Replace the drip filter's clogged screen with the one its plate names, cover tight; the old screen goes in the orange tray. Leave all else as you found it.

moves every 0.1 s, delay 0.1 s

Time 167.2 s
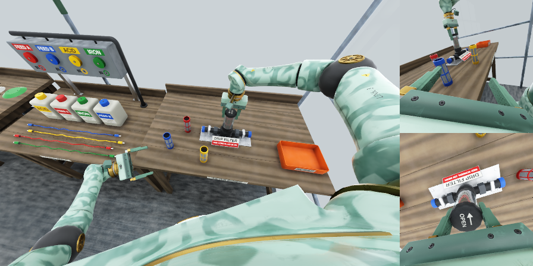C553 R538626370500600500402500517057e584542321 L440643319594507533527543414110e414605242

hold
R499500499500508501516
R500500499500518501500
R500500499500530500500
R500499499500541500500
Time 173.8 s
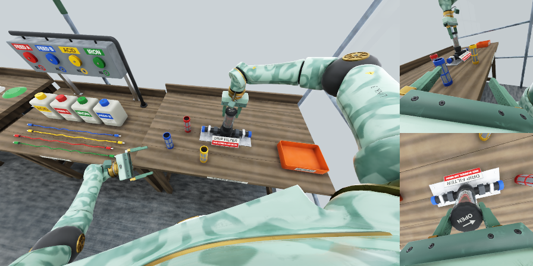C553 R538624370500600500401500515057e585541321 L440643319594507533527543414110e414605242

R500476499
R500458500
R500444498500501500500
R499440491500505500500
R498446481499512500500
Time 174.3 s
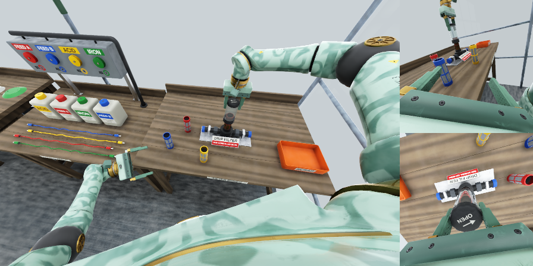C553 R538603369500600501401500517057e589529319 L440643319594507533527543414110e414605242

R495470462499526500500
R492496445499538500500
R491510438499543500500
R491518440499544500500
R493534453499544500500
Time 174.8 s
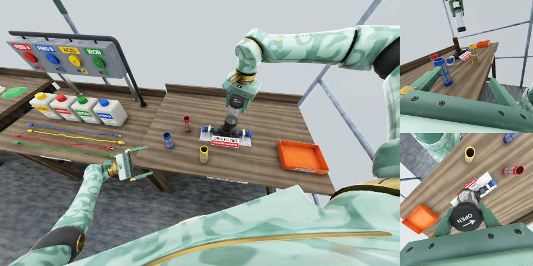C553 R535595347500600501423500564057e598527314 L440643319594507533527543414110e414605242

R496550469499542501500e501526501
R498559485500537501500
R499562495500532501500
R500560499500528500500
R500554500500525500500
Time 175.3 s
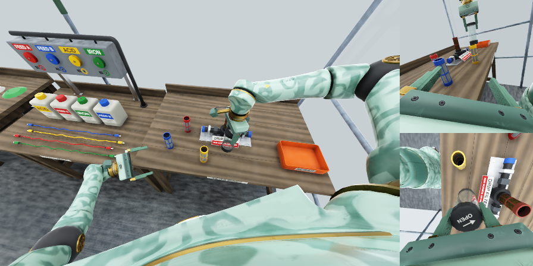C553 R532625332500600500492501600057e597546315 L440643319594508533527543414110e414605242

R500540499501518501500
R500524499501510501500
R500514500500506500500
R500510500500503500500
R500505500
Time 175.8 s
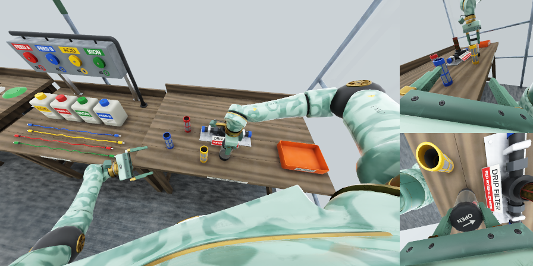C553 R532642333500600500517500598057e594554314 L440643319594508533527543414110e414605242

R500501499500501500500
hold
R500500500
R500500500500499500523
hold
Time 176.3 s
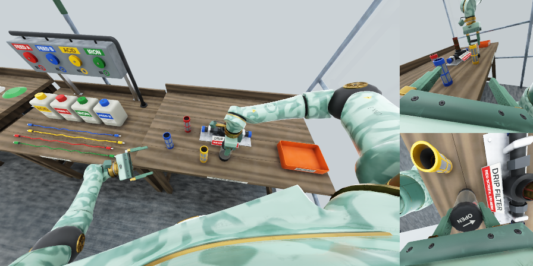C553 R532643332500600500518500598057e594554314 L440643319594507533527543414110e414605242

hold
hold
R500498500501501500500
R500491500502504500500
R500481501503507501500
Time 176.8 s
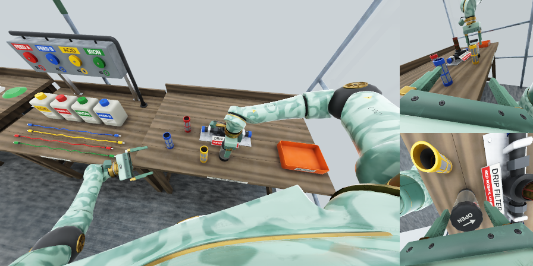C553 R532642332500600501519499598080e594554314 L440643319594507533527543414110e414605242

R500465502504514502500
R501453506507521504500
R504452519510528506500
R508459534511534508500
R511472547511537511500
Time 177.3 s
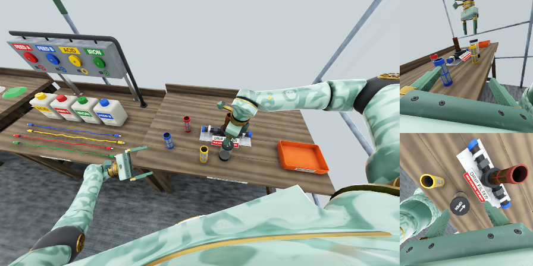C553 R533621339495599515555490583080e602547311 L440643319594507533527543414110e414605242

R513487555511535513500
R510505555510532513500
R506520550509528512500
R500531537506520509500e488518505
R497535524504512506500
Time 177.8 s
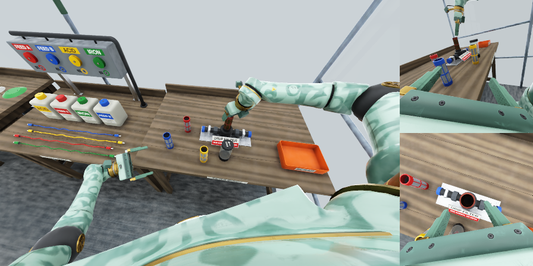C553 R538624368489592538595498532080e602553310 L440643319594508533527543414110e414605242

R497527513503505503500
R498517506
R498509503
R498504501
R500502500
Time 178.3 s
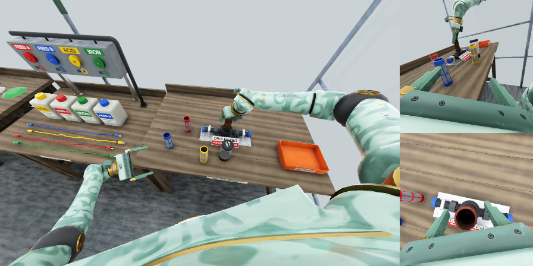C553 R537632373489591541596500527080e599558311 L440643319594508533527543414110e414605242

hold
hold
R500500500
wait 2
R500499499500500500460
R500499499500500500460
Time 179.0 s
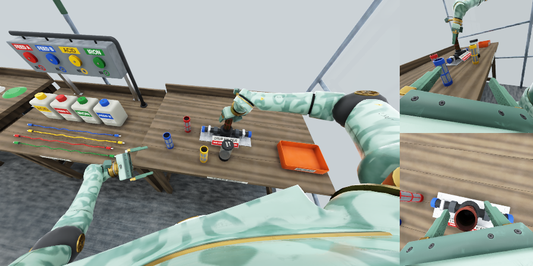C553 R537633373489591541596500527080e599558311 L440643319594507533527543414110e414605242

R500499500500500500463
hold
R500498500
R500490499
R502479498500500500495
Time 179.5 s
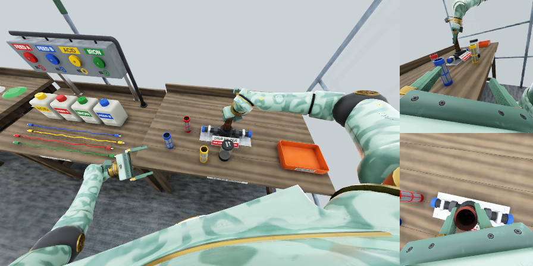C553 R537632373489591540596500527038e599558311 L440643319594507533527543414110e414605242

R512468495499502500500
R524463490499505500500
R540477483499509500500
R552494478498512500500
R557503476498513500500
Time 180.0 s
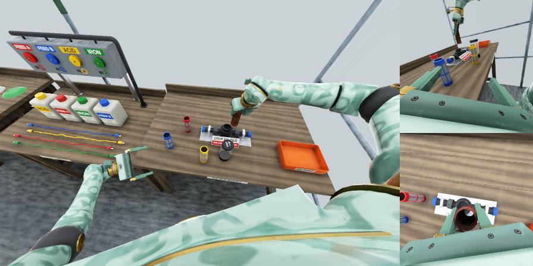C553 R547618368492591541598500520038e609550305 L440643319594507533527543414110e414605242

R558505476498513500500
R558504476498513500500
R558504475499513500500
R557504475499513499500
R558504476499513499500
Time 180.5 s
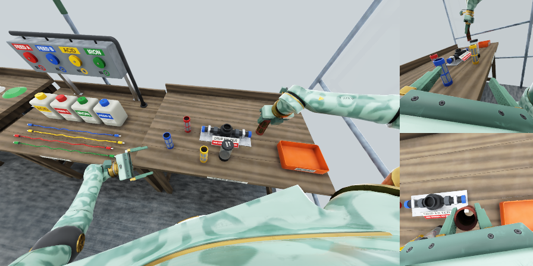C553 R582620354502592539600501493038e628542281 L440643319594507533527543414110e414605242

R558504476500513499500
R557504476500513499500
R557504476500513500500e510487467
R557505477501513500500
R554511477502513499500
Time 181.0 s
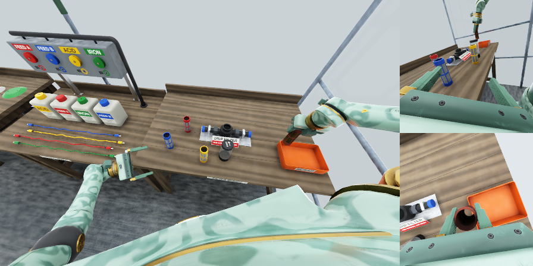C553 R611623342512592537596500470038e633535266 L440643319594507533527543414110e414605242

R549520479501513499500
R534534486501512499500
R518545493501510499500
R506538498501506499500
R500526499
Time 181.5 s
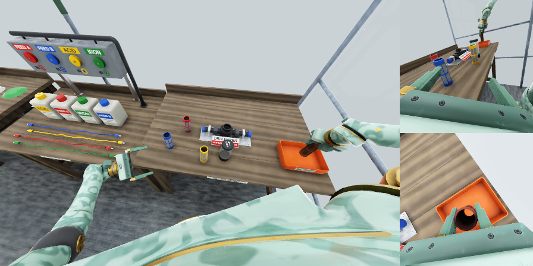C553 R633638333521591536586500449038e633536264 L440643319594508533527543414110e414605242

R499516499500501500500
R499510500
hold
R500501500
hold
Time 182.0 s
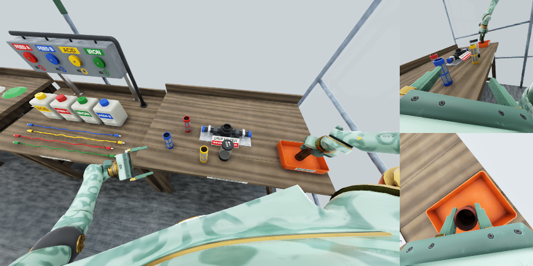C553 R633646333522591535585500447038e632539269 L440643319594508533527543414110e414605242

R500500499
R500500499500500500538
hold
hold
hold
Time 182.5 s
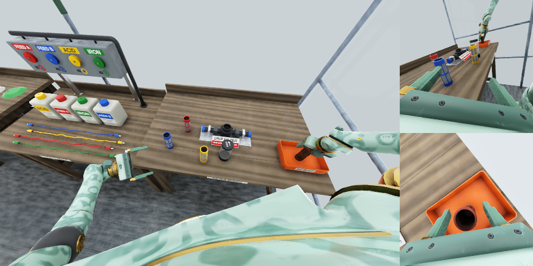C553 R633646332522591536585500447076e632539269 L440643319594507533527543414110e414605242

R500498500
R500489500500499500500
R499477500500497500500
R497461500499495500500
R492449502499494500500
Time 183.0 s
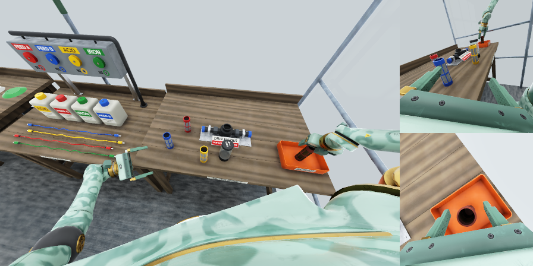C553 R633639332521591536586500450076e633537266 L440643319594507533527543414110e414605242

R474456506498491501500e503489480
R455471511498488501500
R443485515498488501500
R439496516499488501500
R438500516499488501500
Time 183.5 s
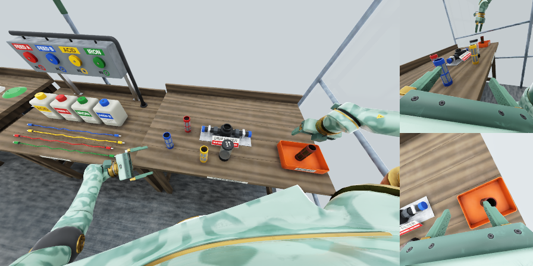C553 R612622338513592536594499467076e634533261 L440643319594507533527543414110e414605242

R437500515499489501500
R437500515499489501500
R437500516500488501500
R438499516500488501500
R439499515500489501500e476515540
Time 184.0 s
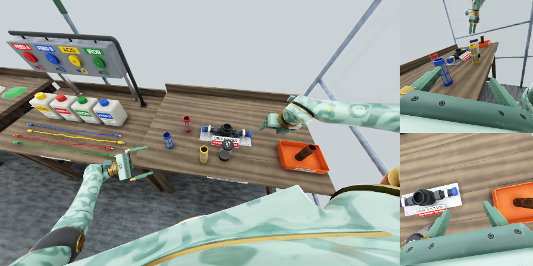C553 R578622347504593537599500489076e628542281 L440643319594508533527543414110e414605242

R438499515501489500500
R438499515501488500500
R438500515501488501500
R439499515501489501500
R439499514501489501500
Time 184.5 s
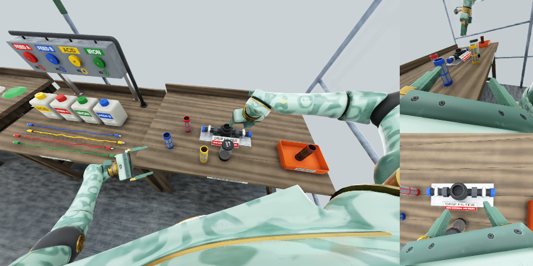C553 R543623355495592538599501511076e611551303 L440643319594508533527543414110e414605242

R438499515501489501500e456506530
R438499515502488501500
R438499515502488501500
R438499515502489501500
R439500515503489501500
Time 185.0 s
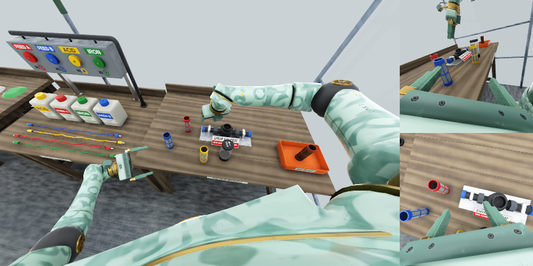C553 R508622364486592537595501532076e586555318 L440643319594508533527543414110e414605242

R443508517503488501500
R451515518503488501500
R468517514503491501500
R486516509502495501500
R497511506
